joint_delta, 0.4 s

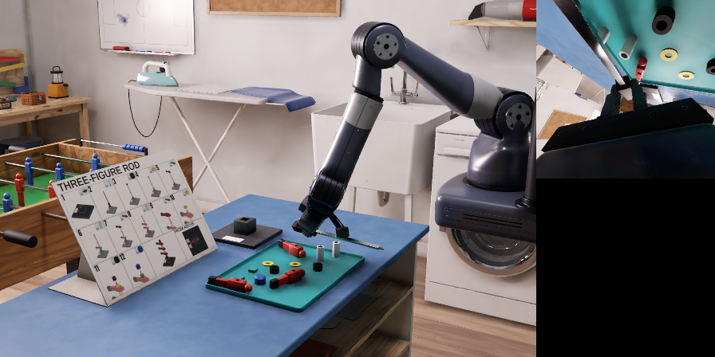R joints -46 68 88 -67 53 103, 471 189 834, 49 -55 -68, 18 82 -54, 21. Torso joints 588. Base. Camera -308 1640 1407, 51 -82 -26, -85 -53 0

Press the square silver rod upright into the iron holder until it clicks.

R535489527364452292491 B500500500
